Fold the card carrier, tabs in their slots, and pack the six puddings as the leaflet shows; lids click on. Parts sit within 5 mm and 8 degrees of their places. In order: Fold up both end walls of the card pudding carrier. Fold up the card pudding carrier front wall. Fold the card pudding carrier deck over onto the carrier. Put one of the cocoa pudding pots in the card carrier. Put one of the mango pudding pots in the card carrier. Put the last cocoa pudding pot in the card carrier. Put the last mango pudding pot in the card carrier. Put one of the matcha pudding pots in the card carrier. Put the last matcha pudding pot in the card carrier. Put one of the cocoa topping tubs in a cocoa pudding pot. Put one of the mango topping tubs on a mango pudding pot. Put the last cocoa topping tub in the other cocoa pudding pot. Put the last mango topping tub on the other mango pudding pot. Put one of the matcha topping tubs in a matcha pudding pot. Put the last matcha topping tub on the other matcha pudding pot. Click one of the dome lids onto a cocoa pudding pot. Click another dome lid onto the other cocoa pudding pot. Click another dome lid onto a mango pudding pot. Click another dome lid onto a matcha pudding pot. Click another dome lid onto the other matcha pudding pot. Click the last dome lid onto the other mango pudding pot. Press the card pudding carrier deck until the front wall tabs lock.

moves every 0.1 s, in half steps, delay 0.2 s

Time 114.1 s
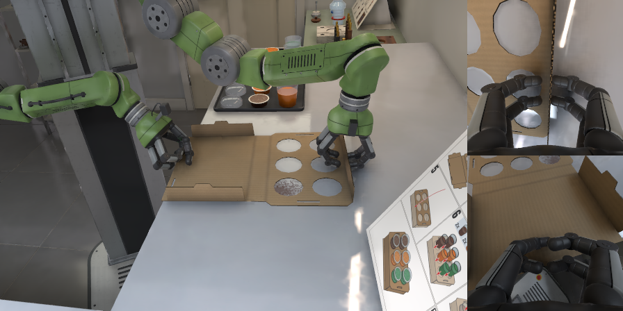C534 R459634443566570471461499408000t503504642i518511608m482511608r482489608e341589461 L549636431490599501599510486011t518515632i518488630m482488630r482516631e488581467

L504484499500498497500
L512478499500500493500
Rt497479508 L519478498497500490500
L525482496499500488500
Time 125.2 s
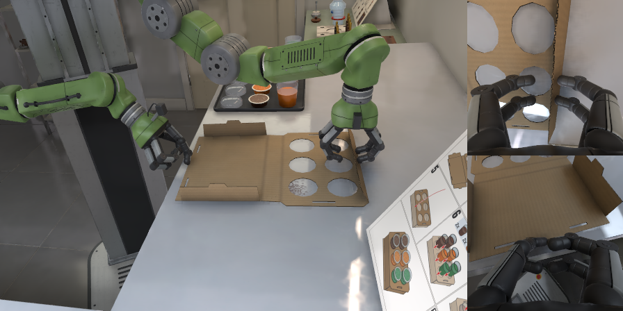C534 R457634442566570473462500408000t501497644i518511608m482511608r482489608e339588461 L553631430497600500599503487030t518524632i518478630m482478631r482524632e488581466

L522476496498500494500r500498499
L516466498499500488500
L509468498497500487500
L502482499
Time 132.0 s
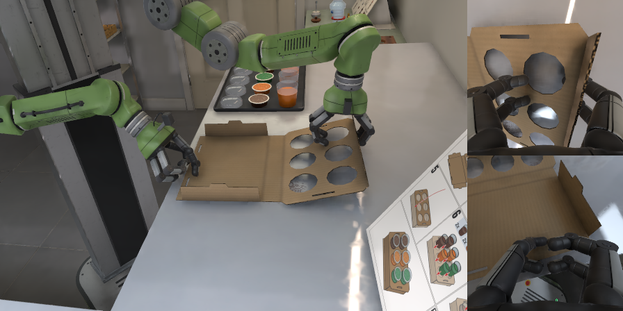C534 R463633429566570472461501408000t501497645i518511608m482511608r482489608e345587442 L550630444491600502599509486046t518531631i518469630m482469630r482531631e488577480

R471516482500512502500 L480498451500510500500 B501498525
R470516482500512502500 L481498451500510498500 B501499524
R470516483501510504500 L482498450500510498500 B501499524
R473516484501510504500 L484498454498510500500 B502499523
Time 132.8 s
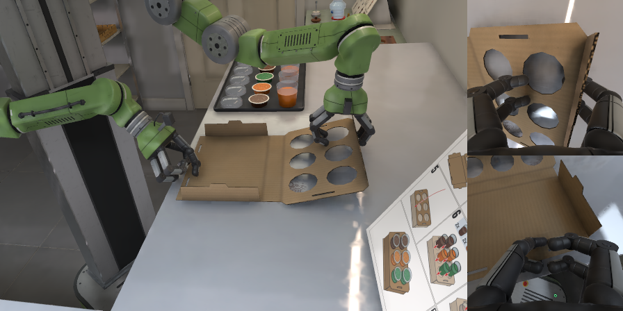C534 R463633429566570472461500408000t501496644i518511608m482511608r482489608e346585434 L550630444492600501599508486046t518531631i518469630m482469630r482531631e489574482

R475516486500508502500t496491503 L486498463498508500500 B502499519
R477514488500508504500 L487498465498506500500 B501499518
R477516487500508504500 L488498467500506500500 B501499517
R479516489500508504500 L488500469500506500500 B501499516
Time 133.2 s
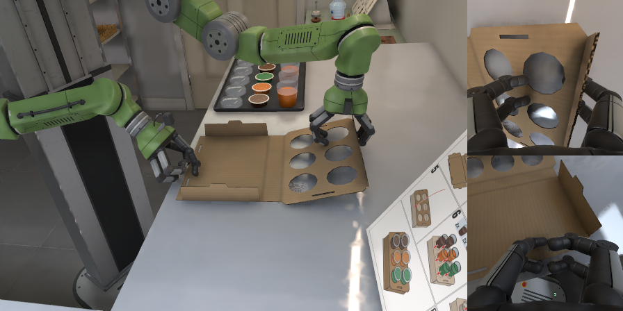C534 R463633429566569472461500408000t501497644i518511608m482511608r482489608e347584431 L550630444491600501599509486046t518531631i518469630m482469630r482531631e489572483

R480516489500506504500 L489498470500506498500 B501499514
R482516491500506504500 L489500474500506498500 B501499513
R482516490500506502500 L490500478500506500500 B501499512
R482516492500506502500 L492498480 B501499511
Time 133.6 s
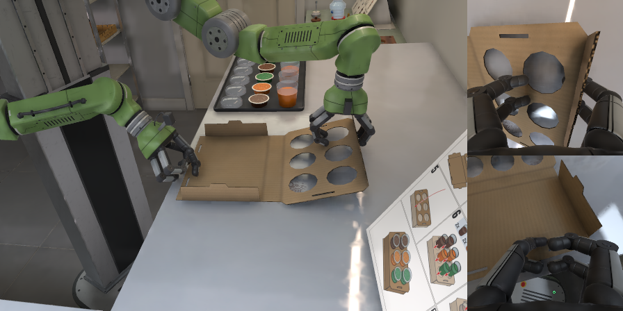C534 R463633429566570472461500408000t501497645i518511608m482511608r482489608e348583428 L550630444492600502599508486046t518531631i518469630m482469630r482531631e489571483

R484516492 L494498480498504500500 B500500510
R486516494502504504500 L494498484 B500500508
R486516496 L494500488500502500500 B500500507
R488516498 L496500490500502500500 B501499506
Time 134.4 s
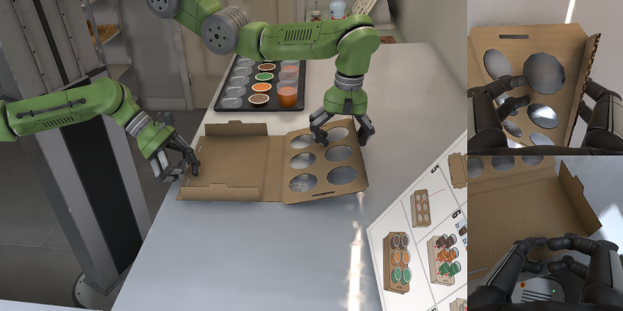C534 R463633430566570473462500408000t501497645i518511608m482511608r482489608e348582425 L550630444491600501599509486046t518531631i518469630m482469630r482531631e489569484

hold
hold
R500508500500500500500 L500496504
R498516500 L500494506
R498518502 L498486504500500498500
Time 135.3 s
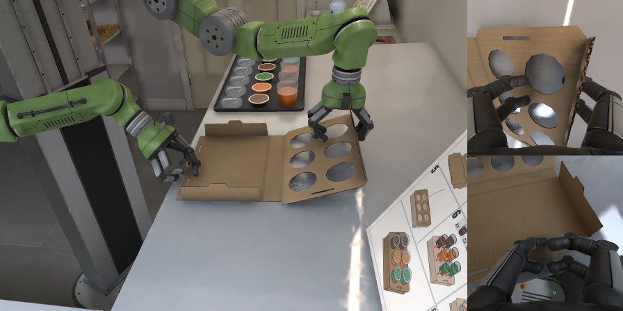C534 R464633430567569472461500408000t501498644i518511608m482511608r482489608e349583425 L549626445494600501599506486046t518531631i518469630m482469630r482531631e488570484

Rt497488504 L464442507498500488500
Rt497489504 L450444506498500486500
Rt497488504 L440450508500500486500
Rt497489504 L434458510500500486500
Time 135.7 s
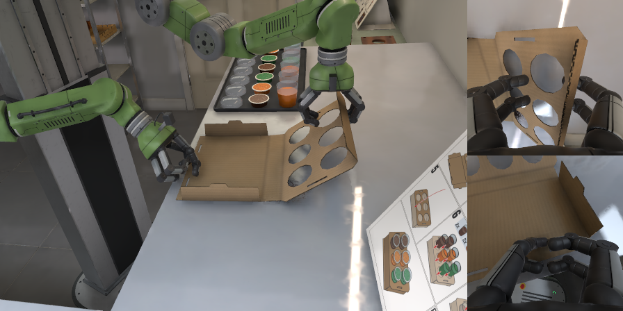C534 R464633430567569472461500408000t501498644i518511608m482511608r482489608e349583425 L544617446501600499599499486046t518531631i518469630m482469630r482531631e482573487

Rt497486505 L432466510500498486500
Rt498489504 L428474508502490486500
L426482504504478486500
Rt497488504 L426490502504472488500r500498500
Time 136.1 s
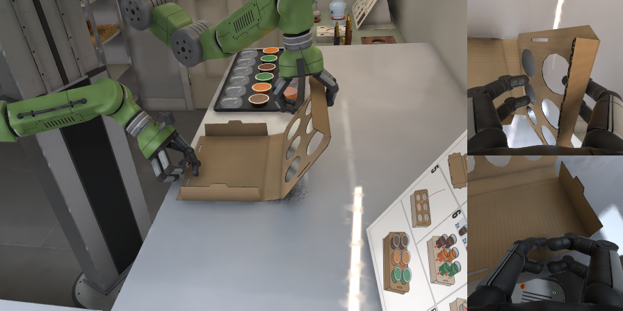C534 R464633430567569472461500408000t501498644i518511608m482511608r482489608e349583425 L530607448514599498598486488046t518531631i518469630m482469630r482532631e469578491

Rt497489504 L430494502500472488500
Rt497488504 L434496504496476490500r500497500
Rt497489504 L438496504492482492500
Rt497487505 L442490506490490496500r500497499
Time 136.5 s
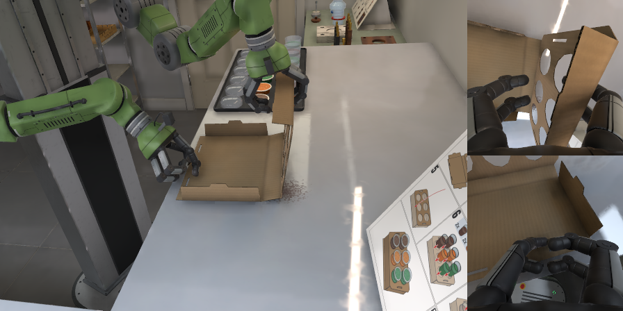C534 R464633430567569472461500408000t501498644i518511608m482511608r482489608e349583425 L515604448524597502597476506046t518531631i518469630m482469630r482532631e456581495

Rt497489504 L446484506490498498500
L454484507492502498500
Rt497488504 L462490507494502498500t500501501i500499501m500498501r500499500
Rt498489504 L464492505496502500500r500501500
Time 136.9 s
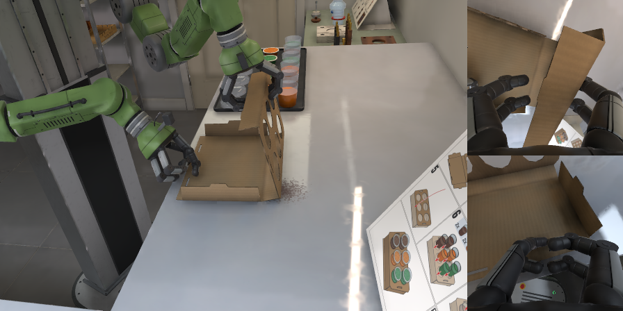C534 R464633430567569472461500408000t501498644i518511608m482511608r482489608e349583425 L504602449528596498595473514046t518531631i518469630m482469630r482531631e447583501

Rt497488504 L460494505496502500500t500503502i500497503m500497503r500503503
Rt498489504 L454494507494502498500t500503503i500497503r500503503
Rt497487505 L448496508492502498500i500497503m500497503r500503504
Rt497489504 L442500508494504500500t500503503i500497504m500497504r500503505
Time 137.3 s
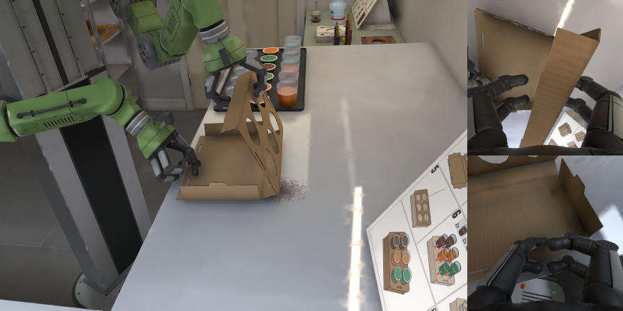C534 R464633430567569472461500408000t501498644i518511608m482511608r482489608e349583425 L495600450529595493595472513051t518534633i518467632m482467632r482533632e442584506

L440504508494506502500t500502501i500498503m500498503r500502505
L442510510494506504500t500500499
Rt497488504 L446516510494506506500t500497497
L450522508494506506500t500496496r500499500
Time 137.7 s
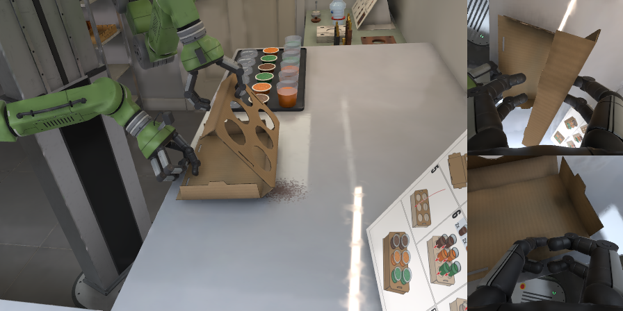C534 R464633430567569472461500408000t501498644i518511608m482511608r482489608e349583425 L482600452530595487595472512059t518539637i518463636m482463636r482538638e437586513

Rt496486505 L454526509494508506500t500497497
Rt497489504 L456530509496508506500t500497498r500498499
L460532509498510506500t500497500
L472528507500508506500r500497498
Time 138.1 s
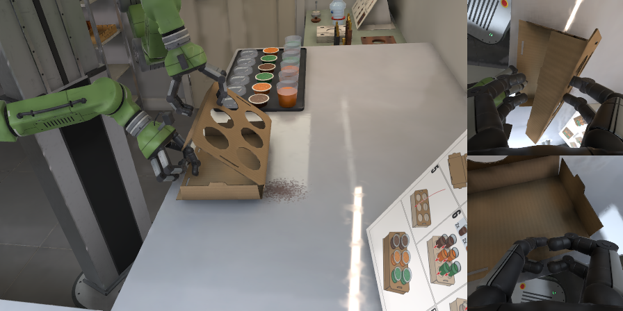C534 R464633430567569472461500408000t501498644i518511608m482511608r482489608e349583425 L473604453526595481596475509057t518537634i518463637m482464637r482539639e433591521

L482524505500508504500t500498501r500496498
Rt497488504 L488518504502506502500r500496498
R496514498 L492512502502504502500t500499501
R496502496502500504500e498510502 L496510502502502502500r500497499
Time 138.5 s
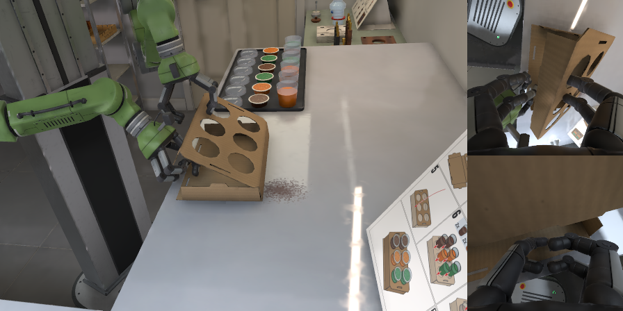C534 R464633430567569472461500408000t501498644i518511608m482511608r482489608e349583425 L466610455521595478598479503056t518536635i518463637m482464637r482538637e431595526

R494490496t497489503 L500506500502502502500
R486486500502502504500 L502508500
R474488499t498495501 L500508502502504502500
R458492497500500500500t500508499 L498512504t500501501
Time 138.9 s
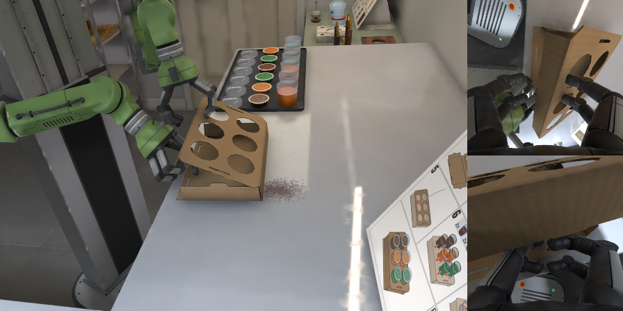C534 R463632429566570472461500408006t500489648i518511608m482511608r482489608e348584425 L465612455520596479598480500056t518535636i518463637m482464637r482536636e431596527

R444498490t500512499 L496516504502504502500
R441500482 L492518502502506502500
R447502478t501506499 L492520502500506504500t500501500r500500501
R468502485 L494514502
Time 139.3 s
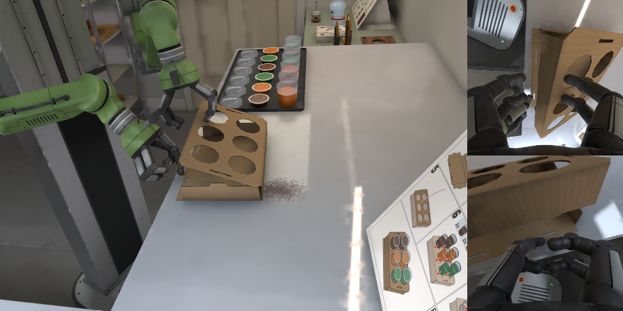C534 R453631428565571472461500408000t499496647i518511608m482511608r482489608e341580422 L465614456518596480598481498056t518536637i518463637m482464637r482535636e430596528

Lr500501501
Lr500501500
hold
Lr500501500
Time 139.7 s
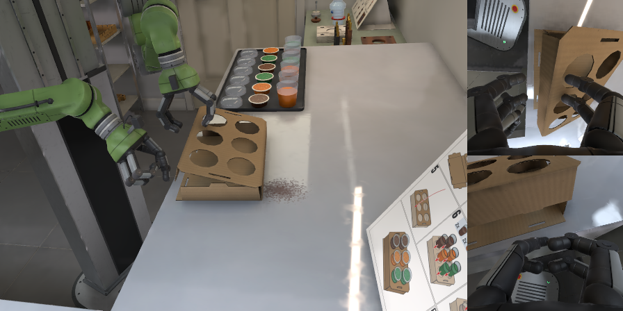C534 R448631425565571472461500408000t500500647i518511608m482511608r482489608e334575420 L464617456516596479598483496057t518537637i518463637m482464637r482535637e430597529

hold
R502500500 Lr500501500
R502502500
hold
hold
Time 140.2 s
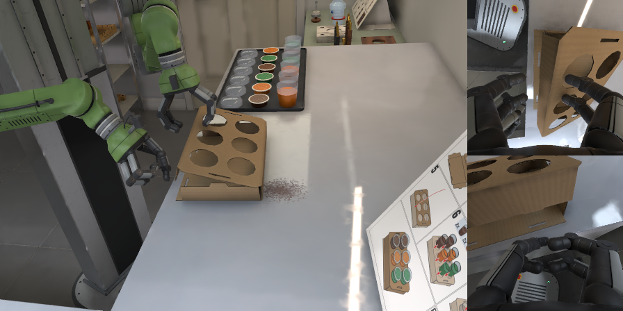C534 R448631425565571472461500408000t500500647i518511608m482511608r482489608e334576420 L464617456516596479598483496057t518537637i518463637m482464637r482536637e430597529

hold
L496512502
L490526502500498498500
L490532502
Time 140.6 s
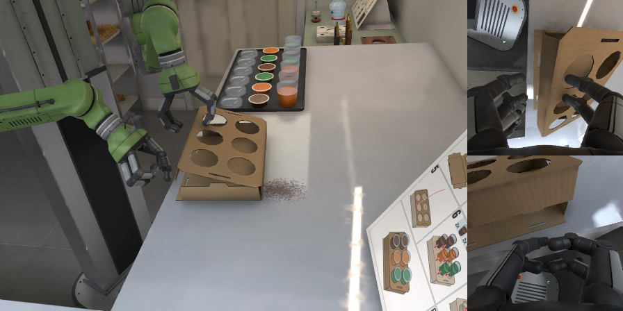C534 R448631425565571472461500408000t500500647i518511608m482511608r482489608e334576421 L464617456516596479598483496057t518537637i518463637m482464637r482537637e430597529

L494528502498502498500t500498497i500503496m500503496r500497496
L498528502498504496500t500497499i500503499m500503499r500496499
L502528500498502492500t500494499i500508499m500508499r500491499
L506524498498500488500t500491498i500512498m500512498r500487498
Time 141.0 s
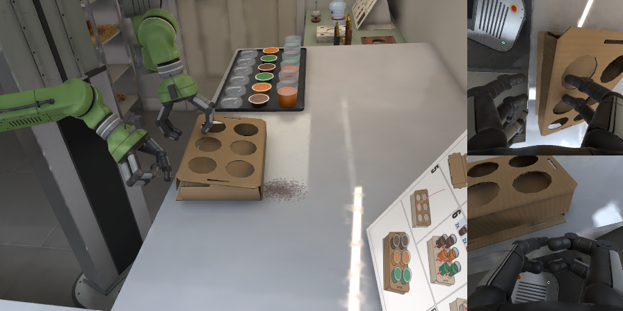C534 R448631425565571472461500408000t500500647i518511608m482511608r482489608e334576421 L462623456517596479598481495054t518536635i518465635m482465635r482536635e429598533

L508518498498498488500t500492497i500512497m500512497r500488497
L506512500498498488500t500493497i500511496m500511496r500489496
L506508500498498486500t500493494i500510492m500510492r500490492
L506504500498498486500t500490494i500511492m500511492r500489492
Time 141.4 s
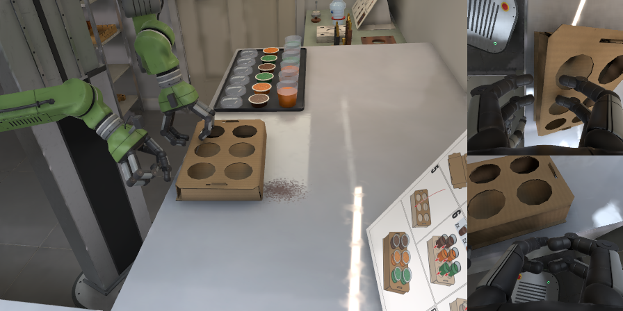C534 R448631425565571472461500408000t500500647i518511608m482511608r482489608e334576421 L464627455525594478596473496034t518526633i518477633m482477633r482524632e429598537

L506500498498498486500t500499499i500496500m500496500r500504500
L508502500498498486500r500508504
L508504500498498486500t500504503i500491505m500491505r500509505
L506508500497496482500i500496502m500496502r500505503
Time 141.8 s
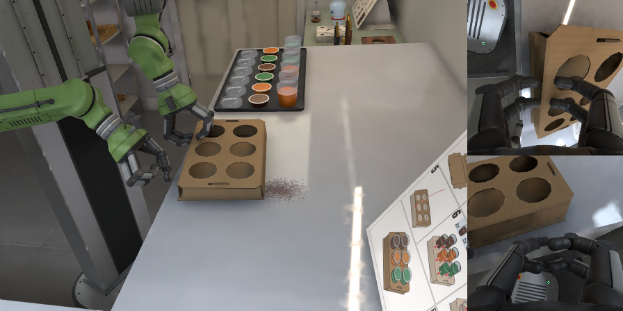C534 R448631425565571472461500408000t500500647i518511608m482511608r482489608e334576421 L465628455535591477593464498021t518520629i518483628m482483628r482517627e430598540

L504510500497496478500t500500501i500500501m500500501r500502502
L502512500497496476500t500499500i500501500m500501500
L502514500497498478500t500497500i500503500m500503500r500501501
L504510500498498488500t500496499i500504499m500503499r500496499
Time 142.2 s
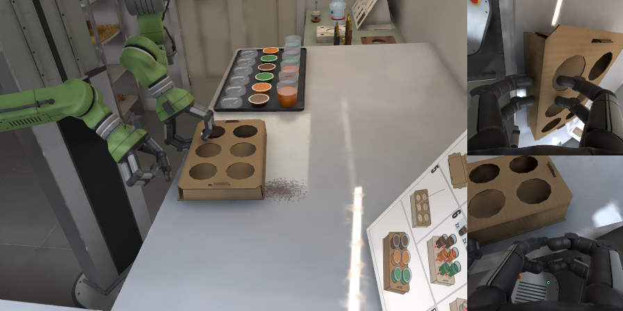C534 R448631425565571472461500408000t500500647i518511608m482511608r482489608e334576421 L467629455547585477587451501030t518523631i518477631m482477631r482524631e432597543

R502500500 Lt500493497i500509496m500508496r500490496
L506508500t500491495i500513493m500513493r500484493
L504510500t500492496i500514493m500514493r500482493
Lt500495497i500509496m500511495r500484494
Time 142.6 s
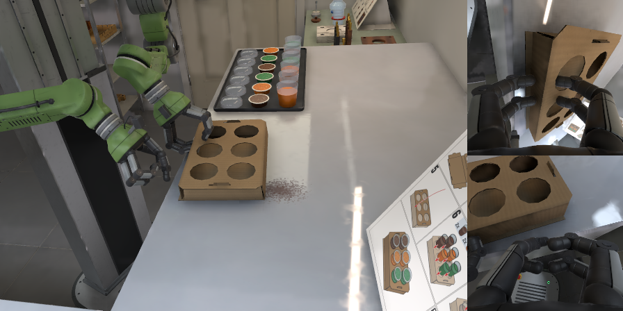C534 R448631425565571472461500408000t500500647i518511608m482511608r482489608e334576421 L467630455555580476583444503021t518517630i518480630m482480630r482525630e435597545

L502510502t500496498i500508497m500510496r500484495
Lt500497498i500507498m500508497r500485496
Lt500499499i500505499m500506498r500487497
Lt500500499i500502500m500504499r500489498
Lt500501500i500501501m500503500r500491499
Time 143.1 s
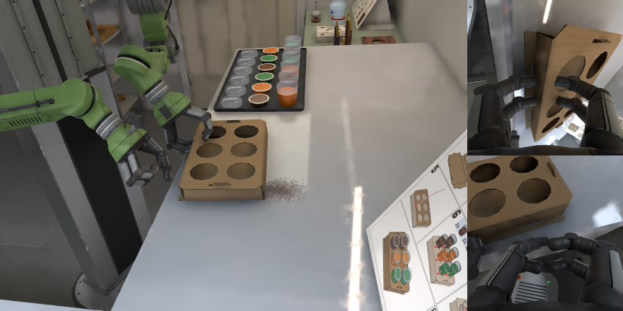C534 R448631425565571472461500408000t500500647i518511608m482511608r482489608e335576421 L467630455555580476583444503018t518516629i518482628m482481629r482526630e435597545

Li500500501m500502500r500494499
L500506502504500504500i500501500m500501500r500498500
L498504502504502508500i500500499m500499500r500501500
L496502502504502514500t500501500i500498499m500498500
L494500502503502518500t500499500i500499500m500499500
L494498502503502516500t500500499i500498501m500499500
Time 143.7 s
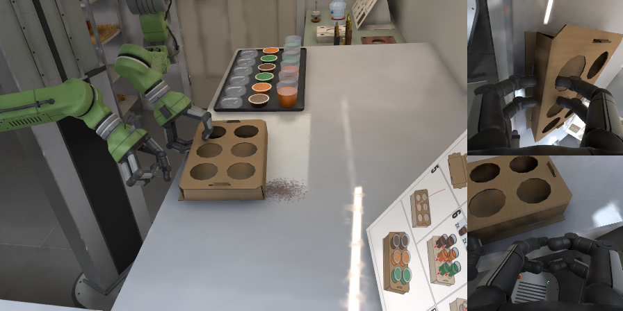C534 R448631425565571472461500408000t500500647i518511608m482511608r482489608e334576421 L467630455553582476584446502019t518518630i518482629m482481629r482526629e435597545

L496494502502504512500t500502499i500497500m500497499r500501500
L498486500502502508500t500511500i500491501m500491501r500508506
L500476500t500514501i500490501m500490501r500510507
L502470500504500506500t500510501r500506503
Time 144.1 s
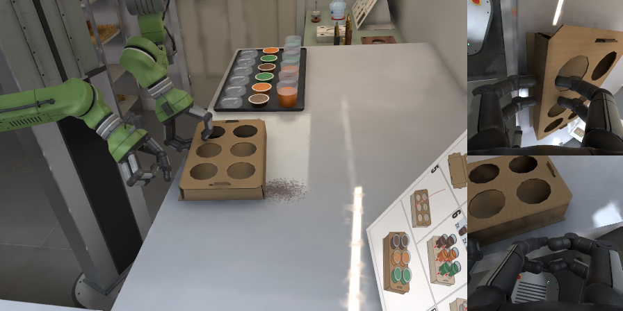C534 R448631425565571472461500408000t500500647i518511608m482511608r482489608e334576421 L466630455544587477589455499022t518519629i518480629m482479629r482527630e432597543

L506468502510500510500i500495501m500496501r500500498
L508470502515502517500r500496495
L508472500519502521500r500496496
L508474500521502523500
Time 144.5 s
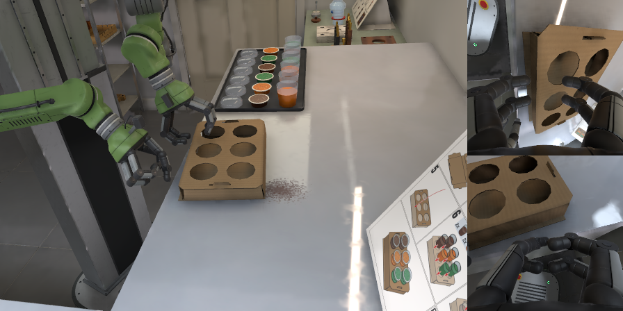C534 R448631425565571472461500408000t500500647i518511608m482511608r482489608e334576421 L466624456539590479591459497045t518531630i518471630m482470630r482535634e431598539

L508476500521502523500
L506478498517502521500
L506482500514502514500
L504488502508502508500
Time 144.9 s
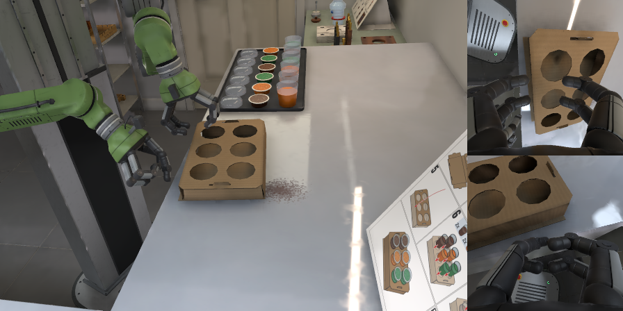C534 R448631425565571472461500408000t500500647i518511608m482511608r482489608e334576421 L467619456525597492596475491046t518531630i518469630m482470631r482531630e432596525

hold
L500498500500500500500
hold
hold
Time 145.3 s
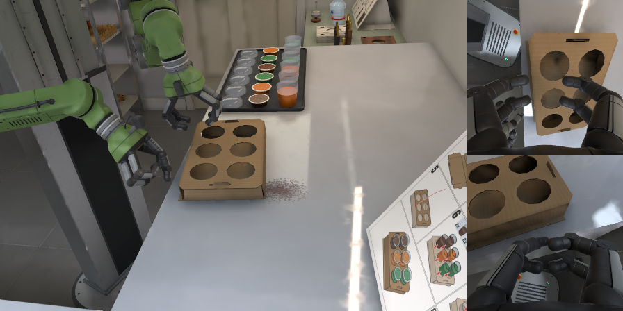C534 R448631425565571472461500408000t500500647i518511608m482511608r482489608e334576421 L468616456517598498598483488046t518531630i518469630m482470631r482531630e433589522

R500482500
R502460500e496502502
R508436492500502500500e498512514
R519426481500504500500
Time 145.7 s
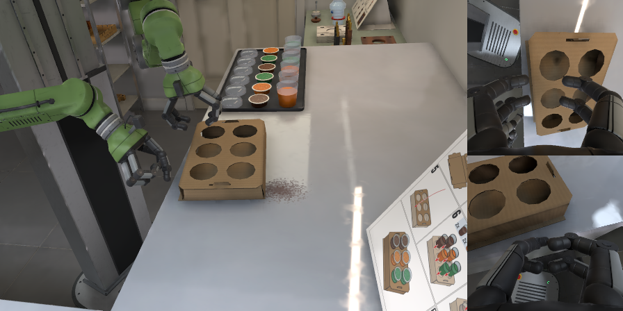C534 R448630425565571472461500408000t500500647i518511608m482511608r482489608e334575421 L468617456517598498598482489046t518531630i518469630m482470631r482531630e433589522

R542444449500510500500
R567472420500516500500
R581490403500520500500
R585496399498520500500
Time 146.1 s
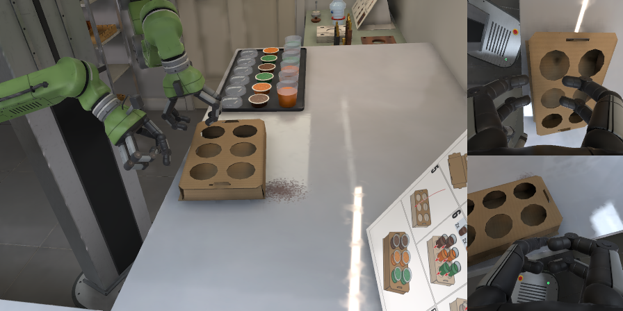C534 R452617420564571471458501409000t500500647i518511608m482511608r482489608e336578429 L467616456518598498598482489046t518531630i518469630m482470631r482531630e433589522

R585498397498520500500
R585498397500520500500
R585496397500520500500
R583496399500520500500
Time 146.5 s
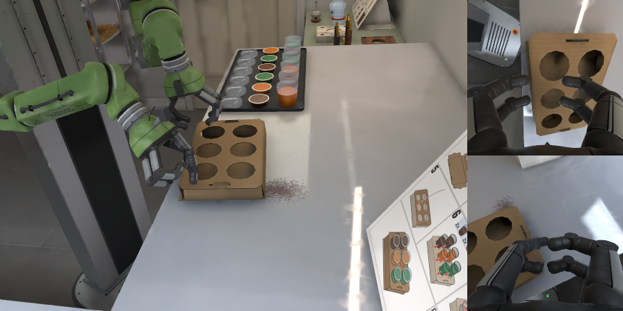C534 R469616399560571462446500416000t500500647i518511608m482511608r482489608e358587440 L468616456518598498598482489046t518531630i518469630m482470631r482531630e433589522

R581498399498522500500
R579498396498522500500
R573498392500524500500
R562496386500528500500
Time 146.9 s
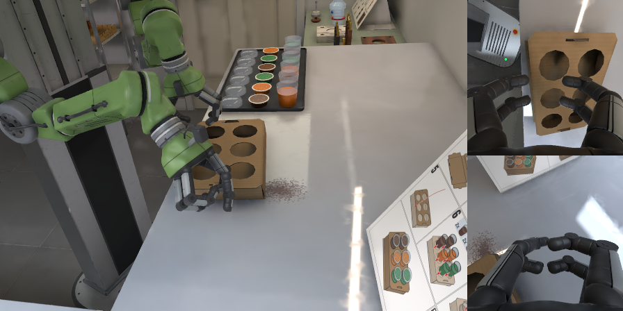C534 R487616377554571454434500425000t500500647i518511608m482511608r482489608e383590433 L468616456518598498598482489046t518531630i518469630m482470631r482531630e433589522

R538496381498532500500
R512494378498534500500
R470496389498538500500
R431496404498538498500
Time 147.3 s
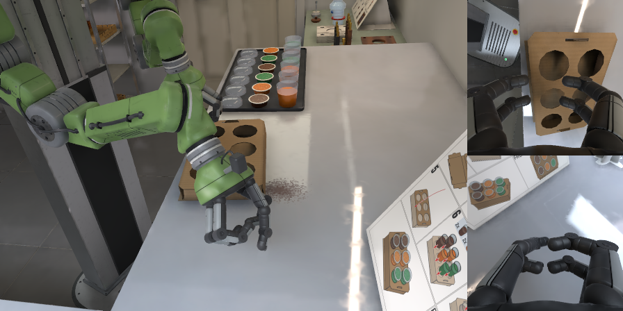C534 R499616353543571445421500438000t500500647i518511608m482511608r482489608e405586422 L468617456518598498598482489046t518531630i518469630m482470631r482531630e433589522

R398498427500534498500
R382496448500530500500
R373498466498528502500
R371498478498526500500
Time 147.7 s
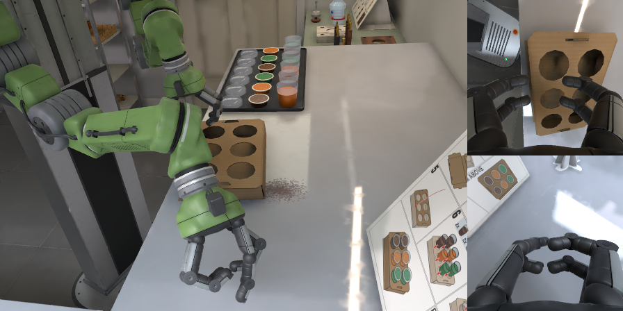C534 R487615332529571436408501460000t500500647i518511608m482511608r482489608e407585416 L468617456517598498598482489046t518531630i518469630m482470631r482531630e433589522

R368500486498522500500
R368500488500520502500
R368498490500522502500
R368498490500522502500
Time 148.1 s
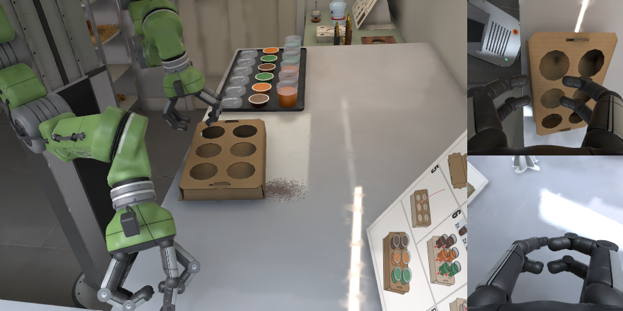C534 R460614326518570431403501476000t500500647i518511608m482511608r482489608e395588421 L468617456517598498598482489046t518531630i518469630m482470631r482531630e433589522

R368500490500522502500
R368500490500520502500
R370498490498520502500
R380498490498520502500
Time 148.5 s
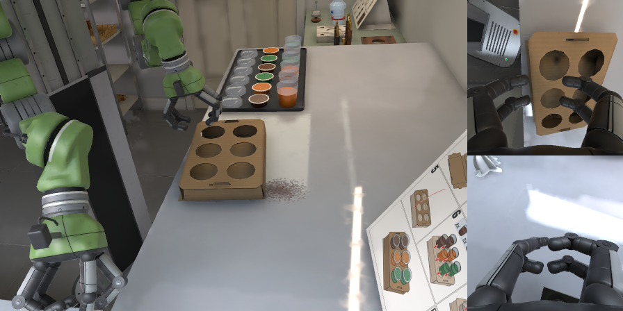C534 R433614323507571430400501490000t500500647i518511608m482511608r482489608e385589428 L468617456517598498598483489046t518531630i518469630m482470631r482531630e433589522

R408500493500516502500
R438500496500510500500
R470500499
hold
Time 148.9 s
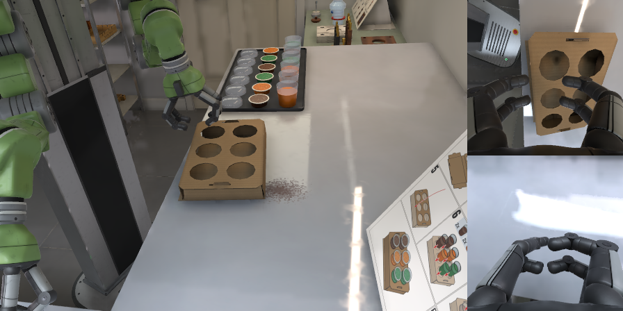C534 R408614320498571429400501503000t500500647i518511608m482511608r482489608e381589433 L468617456517598498598482489046t518531630i518469630m482470631r482531630e433589522

R500498502500502502500
hold
hold
hold
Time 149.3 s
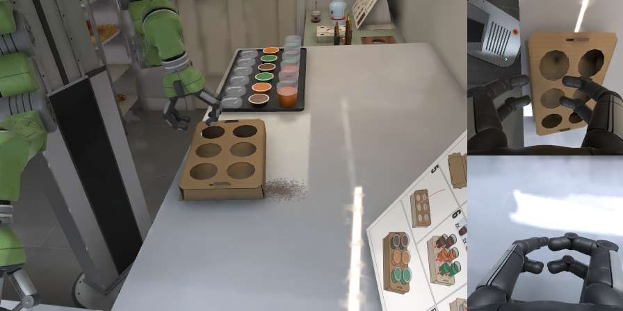C534 R405614320497571429400500505000t500500647i518511608m482511608r482489608e381589434 L468617456517598498598482489046t518531630i518469630m482470631r482531630e433589522

hold
R498498502
hold
hold
R500498502
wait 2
Lt500501502i500498502m500498502r500502502
Lt500510510i500489510m500489510r500511510
Lt500521515i500473516m500473516r500526516
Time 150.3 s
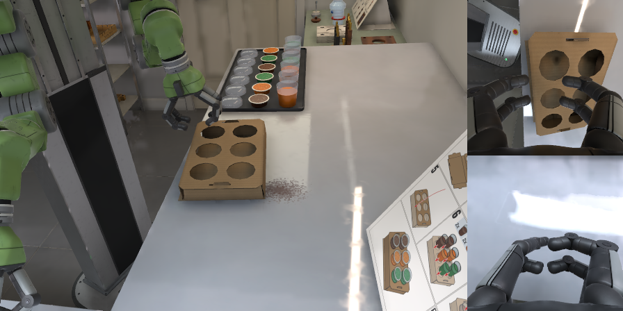C534 R405614320496571429400500505000t500500647i518511608m482511608r482489608e381589434 L468617456517598498598482489046t518531630i518469630m482470631r482531630e433589522

Lt500536514i500468514m500467514r500532514
Li500472507m500472507r500527507
Lt500520501i500481501m500481501r500519501
Lt500509499
